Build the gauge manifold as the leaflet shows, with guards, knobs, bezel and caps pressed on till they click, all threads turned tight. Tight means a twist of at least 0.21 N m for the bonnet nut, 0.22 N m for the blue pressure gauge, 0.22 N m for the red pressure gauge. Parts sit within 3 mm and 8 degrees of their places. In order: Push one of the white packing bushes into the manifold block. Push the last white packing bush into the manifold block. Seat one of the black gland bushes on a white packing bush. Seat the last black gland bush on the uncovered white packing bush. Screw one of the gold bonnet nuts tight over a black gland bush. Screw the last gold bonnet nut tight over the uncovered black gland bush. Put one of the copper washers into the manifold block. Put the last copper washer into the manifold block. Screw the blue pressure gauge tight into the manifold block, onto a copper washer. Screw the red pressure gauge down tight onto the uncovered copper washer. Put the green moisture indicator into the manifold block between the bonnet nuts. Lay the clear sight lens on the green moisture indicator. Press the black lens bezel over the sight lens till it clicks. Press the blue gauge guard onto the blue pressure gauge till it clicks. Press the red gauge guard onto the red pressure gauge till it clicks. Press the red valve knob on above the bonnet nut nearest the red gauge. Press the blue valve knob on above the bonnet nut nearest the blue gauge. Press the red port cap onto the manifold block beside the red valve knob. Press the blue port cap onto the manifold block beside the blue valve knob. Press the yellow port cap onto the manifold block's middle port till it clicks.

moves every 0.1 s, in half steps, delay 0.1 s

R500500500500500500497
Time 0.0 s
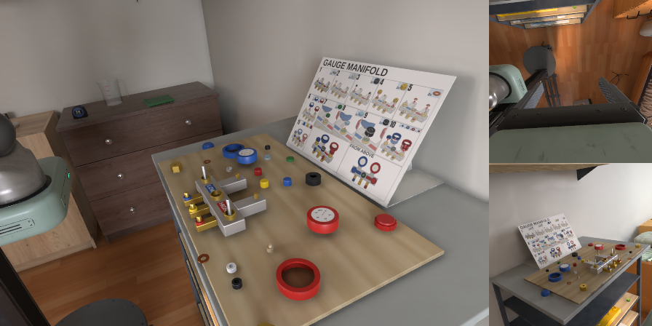C528 R409531334500600500541500409110e361456410

R510502509
R522508523500500500493
R540514542
R557520559500500500493
R567524572
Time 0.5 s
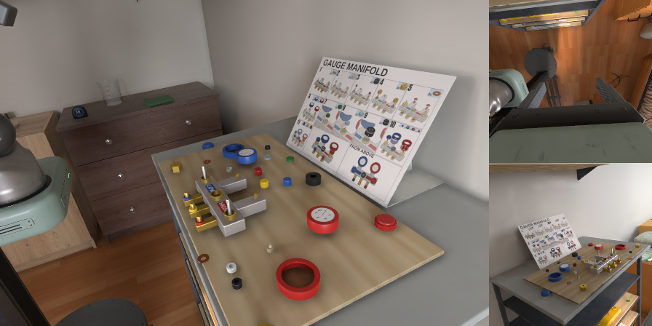C528 R419534345500600500541500409093e361456411

R572526577500500500493
R574530577
R574536577500500500493
R572538575
R572538575502500500493
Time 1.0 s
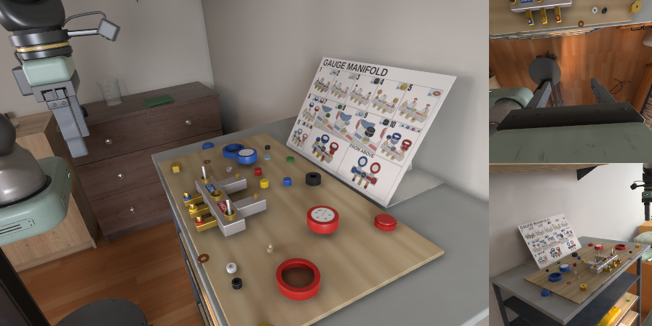C528 R439544366499600500541500409072e368458416

R572538575
R572538575500500498493
R572538575
R572540575500500500493e555524535
R572544575e557530537
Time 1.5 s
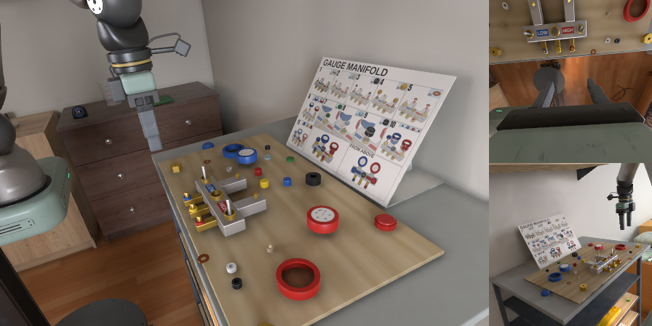C528 R457554385499600500541500409058e382463424

R569546573500500498494e555532535
R566546568
R562544565
R552538556502498500500
R537526538
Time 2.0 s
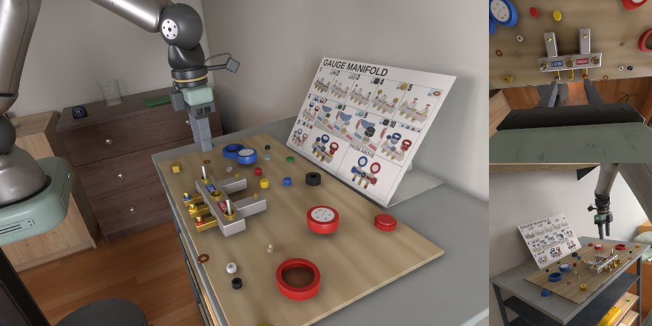C528 R475566404500600500541500409052e396472432

R520514521
R507506507500500500497
hold
hold
hold
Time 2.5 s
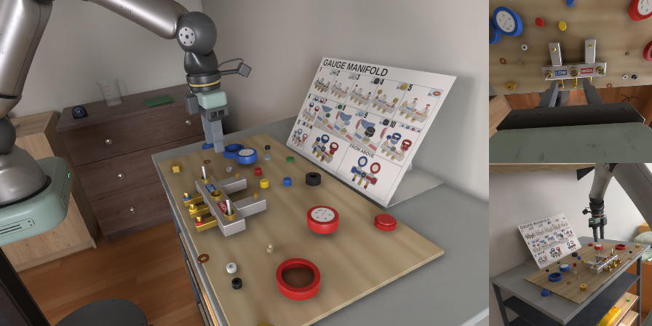C528 R478568407500600500541500409049e399474433

R499508516
R500518536500500498495
R502532559
R503546575500500500496
R504558581
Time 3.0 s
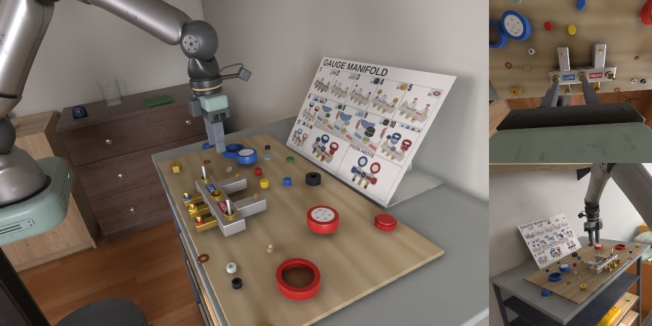C528 R478575419500600500541500409040e399476438

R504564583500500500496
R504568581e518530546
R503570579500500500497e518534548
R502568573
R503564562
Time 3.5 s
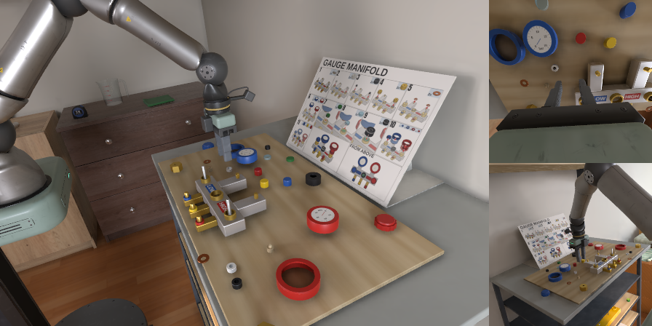C528 R479594441500600500541500409033e404484450

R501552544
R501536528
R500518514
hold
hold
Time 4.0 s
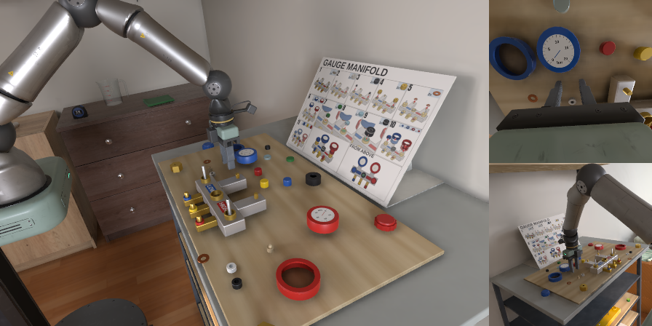C528 R479602448500600500541500409033e407489454

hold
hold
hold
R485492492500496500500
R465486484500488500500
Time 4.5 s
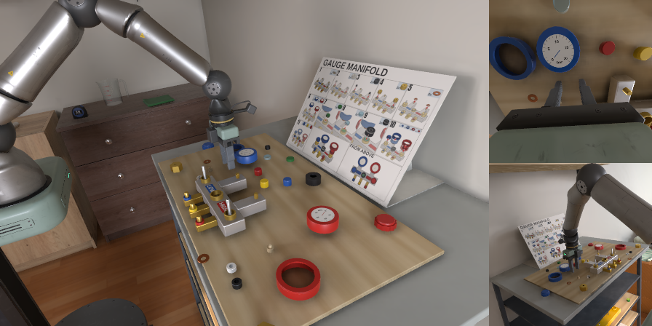C528 R477601446500600500544500410033e406488453

R445486477500482500500
R434494473500478500500
R445506477500482500500
R467516485500488500500
R487514494
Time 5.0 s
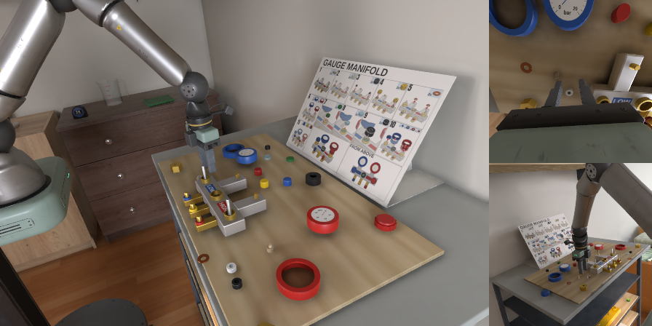C528 R464602441501600500557500418033e400479448

hold
hold
R500500500
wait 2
R489496496
R478494492
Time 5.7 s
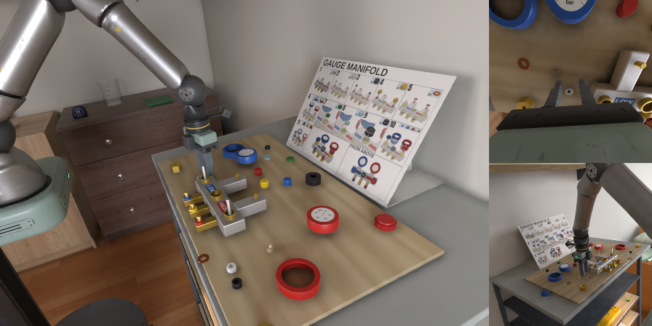C528 R463602441500600500557500418033e399479448

R476498488
R478504490
R487504494
R496502499
hold
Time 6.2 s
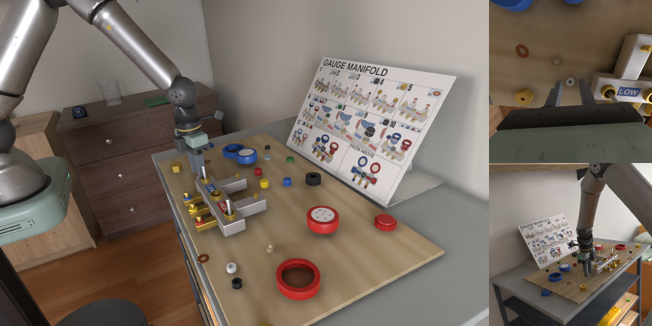C528 R458602438500600500557500418033e397477446

hold
R498512500e506508509
R498524500
R498518500
R500504498500500500477
R500500500
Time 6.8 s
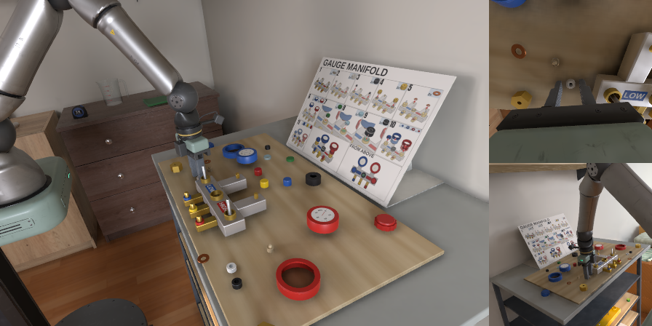C528 R458605438500600500557500418033e399478447

hold
hold
R500498500
R501482496
R505460491500502500500
R510436478500506500500
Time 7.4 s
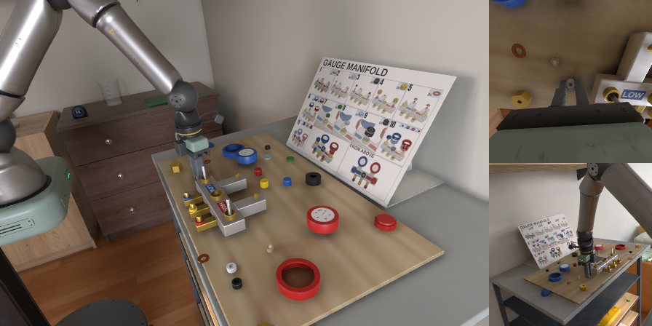C528 R458601438501600500556500417016e397476447

R516420465500510500500
R522422452500514500500
R525440445500514502500
R524470451500512502500
R518496462500510500500
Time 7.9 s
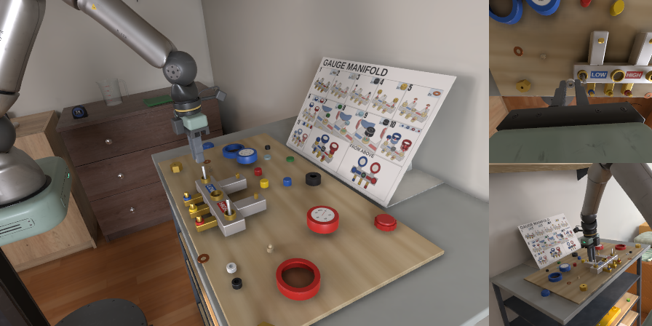C528 R464584425500600500547500412016e393472440

R511504480
R505502493500502498500
hold
hold
hold
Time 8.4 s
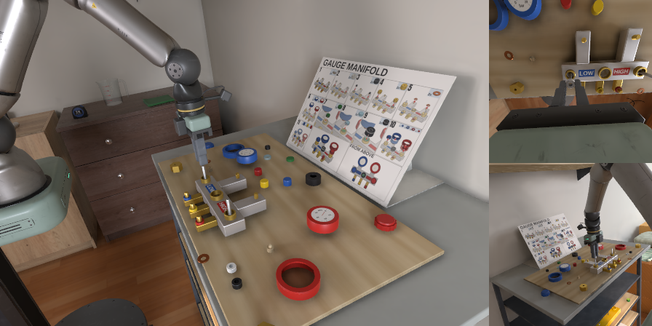C528 R465585422501600500544500410016e394472439

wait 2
R498502500
R496504499
R498506500
R500506500
R500510500
R500514500
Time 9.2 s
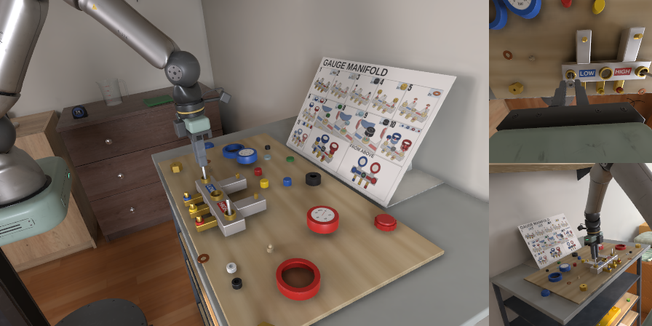C528 R465587422501600500544500410016e395473440

hold
hold
hold
R500514500
R500530500
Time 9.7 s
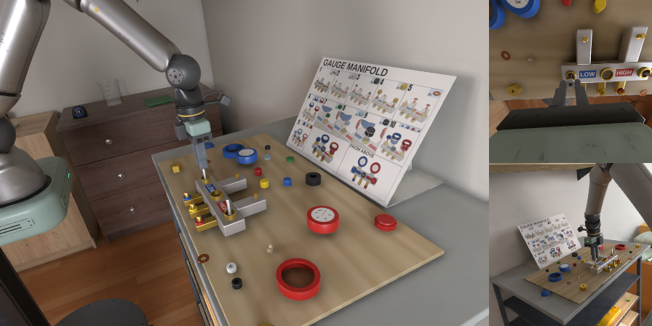C528 R465590422500600500544500410016e396474440

R500534500
R500528500
R500518498e512512508
R500508500500500502510
R500504500500500502506
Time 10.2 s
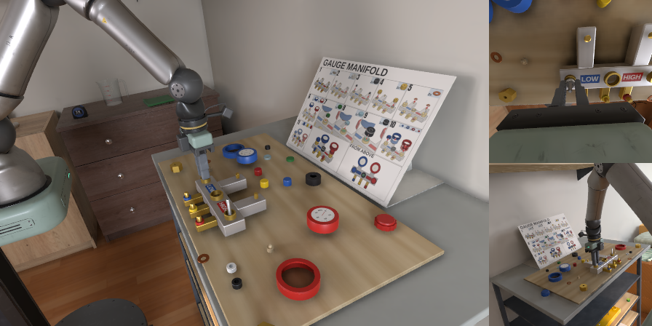C528 R465595422500600500544500410026e399477441

R500502500
R500500500
R500498500
R502490500
R502482502
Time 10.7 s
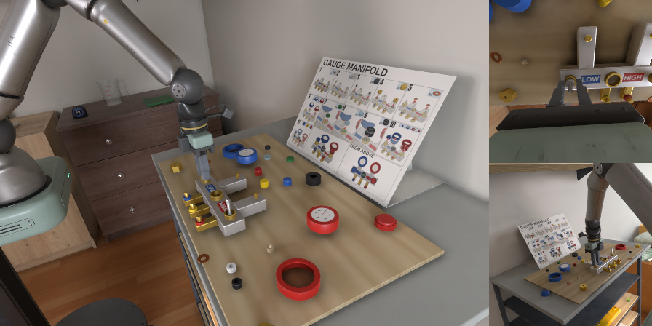C528 R465594422500600500544500410022e399477441

R502486502
R500494500500500500490
hold
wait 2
R500502500
R500508500
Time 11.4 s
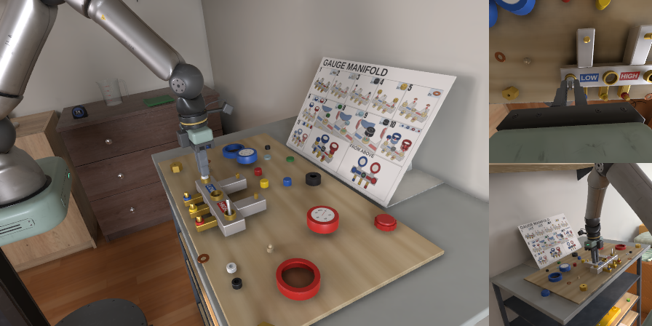C528 R465592422500600500544500410012e398476441

R500514500
R500518500
R500520500
R500528500
R500534500
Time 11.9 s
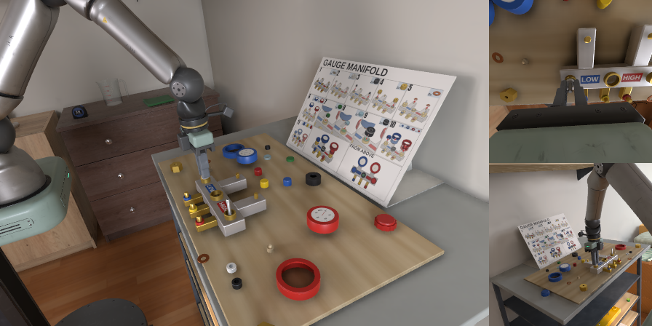C528 R465595422500600500544500410013e400477441

R498532500
hold
hold
R498510500
R498494500500500500511
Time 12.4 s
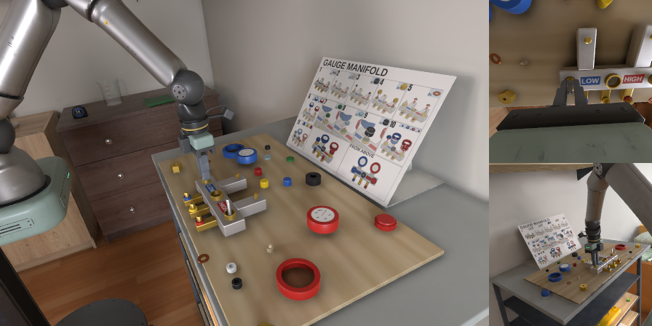C528 R466596422500600500544500410012e400477441

R498474500
R499452496500502500519
R506436485500506500500
R511432468500512500500
R519456434500524500500
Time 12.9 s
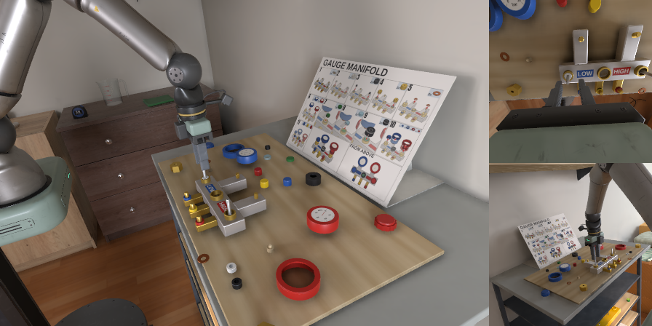C528 R466583419500600500540500408031e394472438

R524486405500534500500
R528500392500540500500e542526475
R528500392500540500500
R530500393500538500500
R530502389500540500500
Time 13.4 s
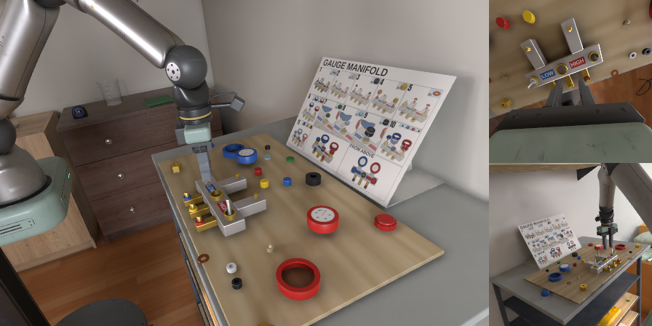C528 R475581387500600500501500400031e405479430

R528504392500540500500
R529510396500538500500
R526534402498534500500
R524558413498532500500e551562457
R520570426500528498500e548564459
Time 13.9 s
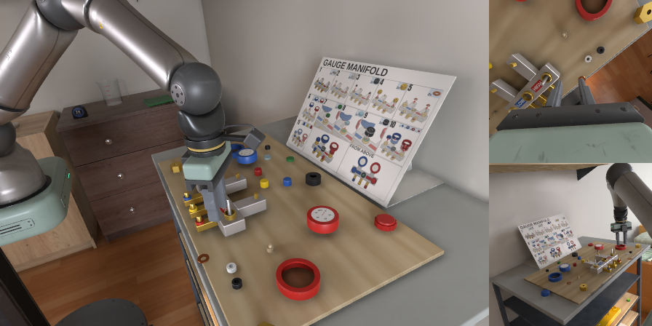C528 R481588362499600500469500405031e419493416

R516572438500522498500
R510562462500514498500
R505546483500506500500
R501522496
R502506498
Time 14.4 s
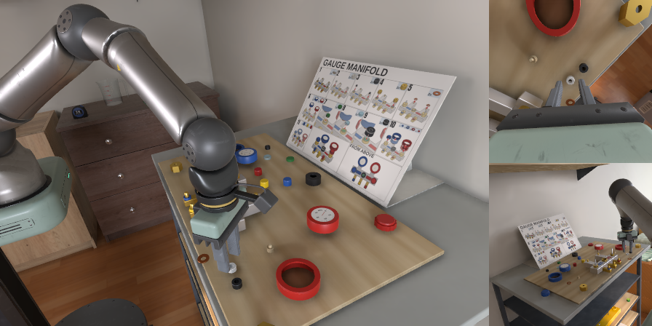C528 R484602353499600500458500409031e426504409

R500500500
hold
hold
R500512500
R500522500
